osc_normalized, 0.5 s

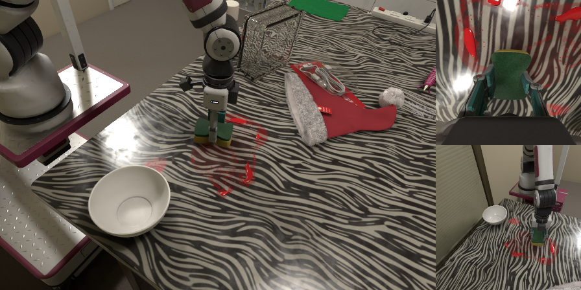R 722 216 29, 1 0 -100, 40 -92 0, 48. Camera 968 -234 547, -30 59 -75, 84 53 8

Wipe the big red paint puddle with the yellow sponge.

[0.021, 0.216, 0.004, 0.000, 0.000, 0.000, 0.23]
